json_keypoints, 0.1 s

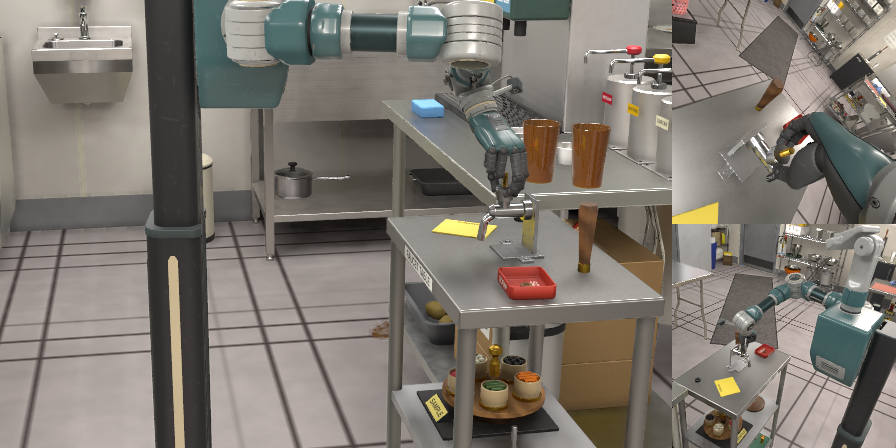R 505 -15 129, -1 0 -100, 49 -87 0, 24, tips 13 27 124, 24 67 125, 6 66 124, -10 40 59, -21 40 54. Base. Camera 115 -1923 652, 4 95 -30, 100 -4 1
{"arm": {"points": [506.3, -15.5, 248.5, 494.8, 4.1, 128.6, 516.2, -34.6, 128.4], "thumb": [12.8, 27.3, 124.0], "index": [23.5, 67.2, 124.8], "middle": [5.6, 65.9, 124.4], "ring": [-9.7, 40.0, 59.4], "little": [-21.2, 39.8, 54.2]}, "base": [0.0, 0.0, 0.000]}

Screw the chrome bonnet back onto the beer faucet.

{"arm": {"points": [509.9, -15.4, 249.1, 508.9, -1.0, 129.1, 508.8, -30.4, 129.2], "thumb": [17.8, 42.3, 120.0], "index": [22.7, 62.7, 124.0], "middle": [5.7, 62.1, 123.2], "ring": [-9.7, 40.5, 57.6], "little": [-21.2, 40.8, 52.5]}}
